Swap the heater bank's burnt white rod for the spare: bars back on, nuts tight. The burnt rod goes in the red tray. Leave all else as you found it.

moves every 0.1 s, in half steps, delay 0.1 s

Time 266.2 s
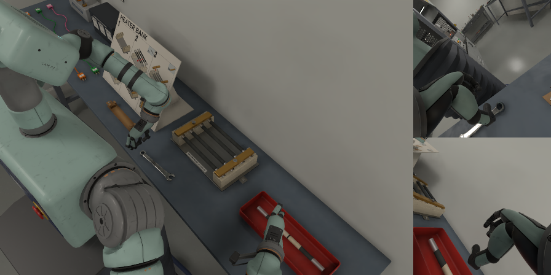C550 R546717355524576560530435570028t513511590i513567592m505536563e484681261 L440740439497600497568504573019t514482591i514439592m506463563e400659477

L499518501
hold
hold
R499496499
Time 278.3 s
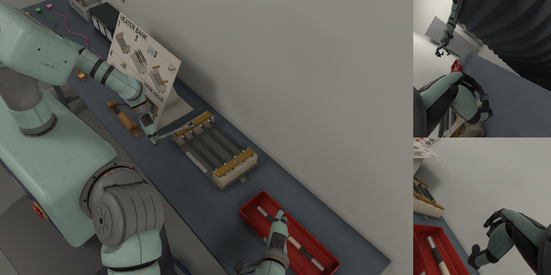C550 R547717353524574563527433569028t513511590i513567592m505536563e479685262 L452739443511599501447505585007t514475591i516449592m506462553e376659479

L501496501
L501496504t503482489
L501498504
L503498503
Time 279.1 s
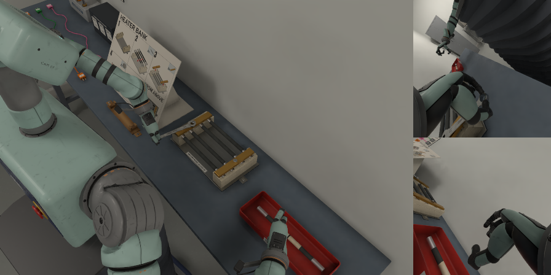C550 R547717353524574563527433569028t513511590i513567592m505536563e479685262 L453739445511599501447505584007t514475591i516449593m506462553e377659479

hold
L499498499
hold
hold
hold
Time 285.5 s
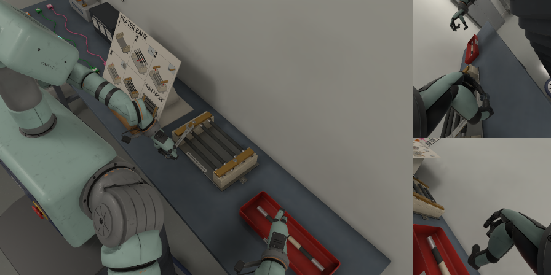C550 R547717353524574563527433569028t513511590i513567592m505536563e479685262 L467739426509599507414504551007t516475591i515449593m506462553e383676472

hold
hold
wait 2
L499496501500502500500
hold
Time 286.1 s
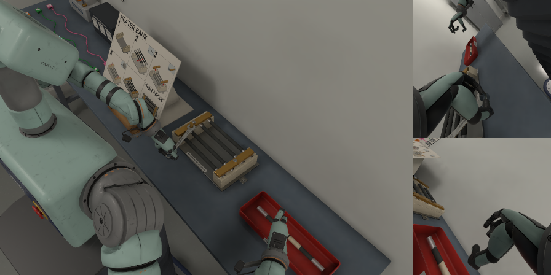C550 R547717353524574563527433569028t513511590i513567592m505536563e479685262 L467739426509599507416504553007t516475591i515449593m506462553e383675472

hold
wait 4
Lt500482490
L499498501
L498498504
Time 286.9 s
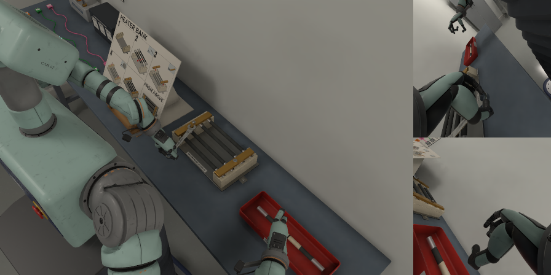C550 R547717353524574563527433569028t513511590i513567592m505536563e479685262 L467739427509599507416504554007t515475591i515449593m506462553e383675472

L498496504
L500496503
L500498503
L500498503
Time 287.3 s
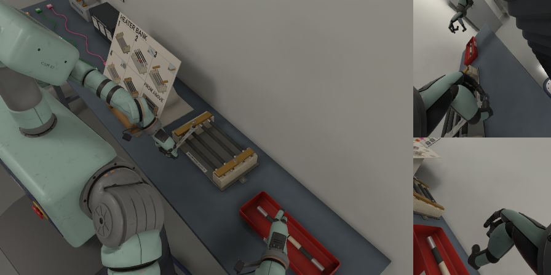C550 R547717353524574563527433569028t513511590i513567592m505536563e479685262 L467739427509599507416504554007t515475591i515449593m506462553e384674472

L498496504
L498496504
L500498503
L500498503
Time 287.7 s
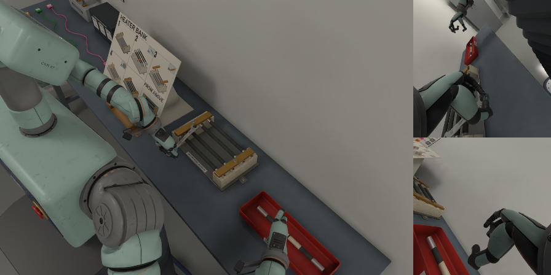C550 R547717353524574563527433569028t513511590i513567592m505536563e479685262 L468739428509599507416504554007t514475591i515449593m506462553e384674473

L498496504
L498496504
L500498503
L500498506
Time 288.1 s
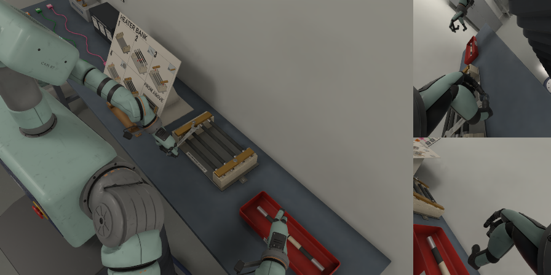C550 R547717353524574563527433569028t513511590i513567592m505536563e479685262 L468739429509599507416504554007t514475591i515449593m506462553e384673473

L500496506
L500496506
L500498506
L500498506
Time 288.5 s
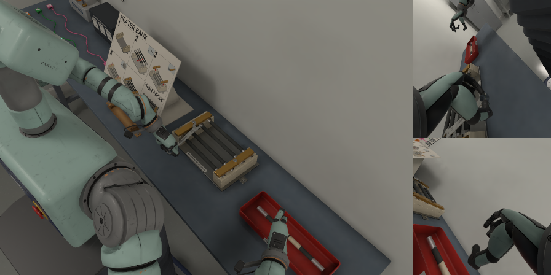C550 R547717353524574563527433569028t513511590i513567592m505536563e479685262 L468738430509599507416504554007t513475591i515449593m506462553e384673473

hold
hold
hold
L493496495497500494500
L488496490493500490500
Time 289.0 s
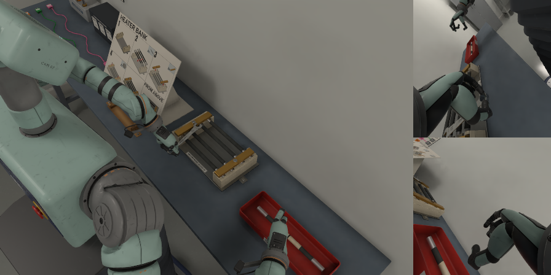C550 R547717353524574563527433569028t513511590i513567592m505536563e479685262 L468738430510599506416505554007t513475591i515449593m506462553e383673473

L485498487493498490500
L486498485495494491500
L492498486497490494500
L500498489499486496500
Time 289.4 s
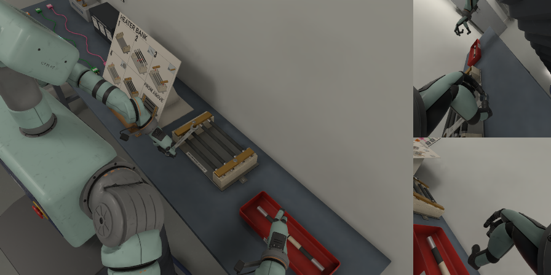C550 R547717353524574563527433569028t513511590i513567592m505536563e479685262 L466738428516599503415512551007t513475591i515449593m506462553e378676472

L507498496499486499500
L507496502500492500500
L503498503
hold
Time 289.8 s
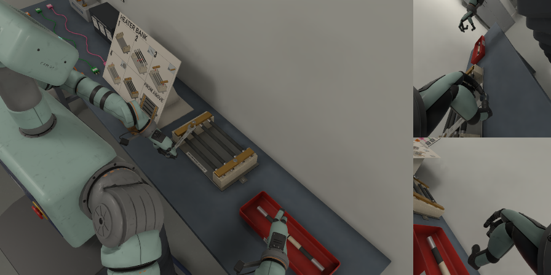C550 R547717353524574563527433569028t513511590i513567592m505536563e479685262 L467738427517599503411514544007t513475591i515449593m506462553e376681468

hold
hold
hold
L500496503500496500500
L498496504500494500500
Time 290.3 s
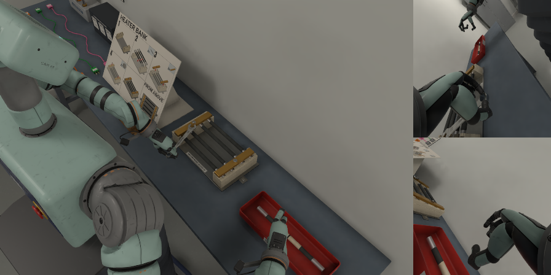C550 R547717353524574563527433569028t513511590i513567592m505536563e479685262 L467739427517598503411514544007t513475591i515449593m506462553e376681468

L500496503500496500500
hold
hold
L497498500
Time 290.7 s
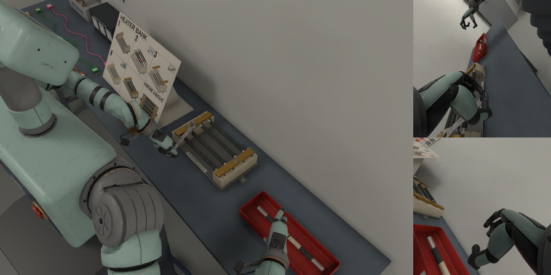C550 R547717353524574563527433569028t513511590i513567592m505536563e479685262 L467738427517599504410514541007t513475591i515449593m506462553e376682468

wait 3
L499498501503500503500
L500498503505500509500
L500496503504500507500
L501496504501500504500
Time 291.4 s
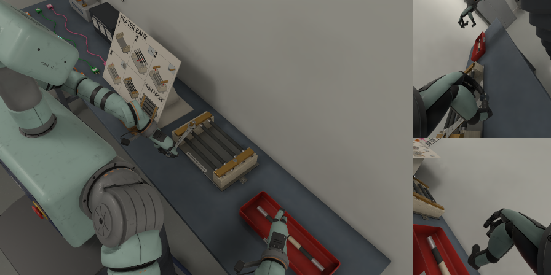C550 R547717353524574563527433569028t513511590i513567592m505536563e479685262 L467738428513599506409509541007t513475591i515449593m506462553e377681468

hold
L498498504
L498498504
L500496506t504482491i504519486
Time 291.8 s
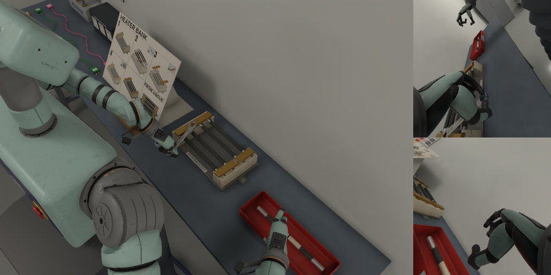C550 R547717353524574563527433569028t513511590i513567592m505536563e479685262 L468738428511599506409508541007t513475591i516449593m506462553e378680469

hold
L498498504
L500498506
L501498507
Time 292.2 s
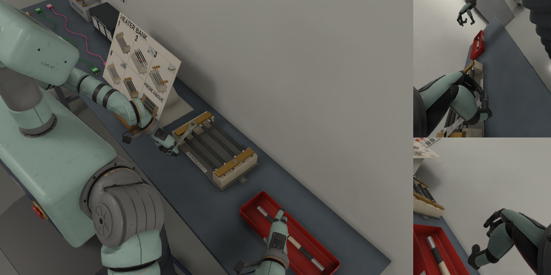C550 R547717353524574563527433569028t513511590i513567592m505536563e479685262 L468738429511599506409508541007t512475591i515449593m506462553e378680469

L500498508
L497498500
L499498499
hold
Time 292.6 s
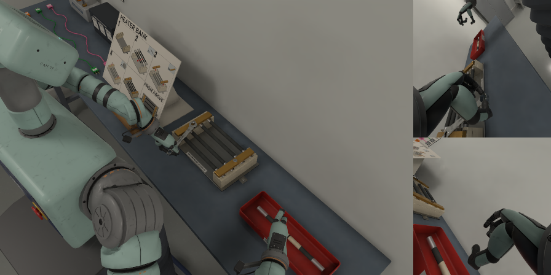C550 R547717353524574563527433569028t513511590i513567592m505536563e479685262 L468738429512599506409508541007t513475591i515449593m506462553e378680469

hold
hold
hold
hold
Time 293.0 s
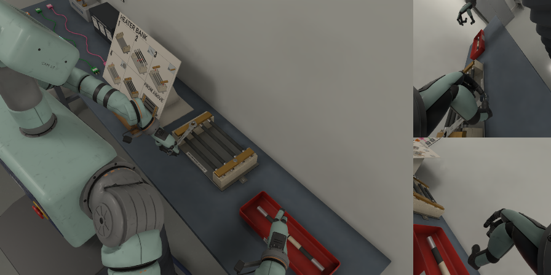C550 R547717353524574563527433569028t513511590i513567592m505536563e479685262 L468738429511599506409508541007t513475591i515449593m506462553e378680469

L503498497500496500500
L506498495501492501500
L509496495501490501500
L509496495501492501500
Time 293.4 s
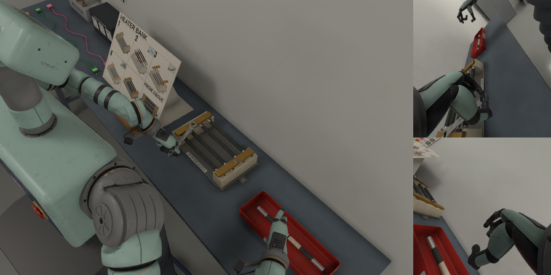C550 R547717353524574563527433569028t513511590i513567592m505536563e479685262 L469738429510599507407507537007t513476591i515449593m506462553e380682468

L504498499
L501498501500498500500
L500498503
L498498504
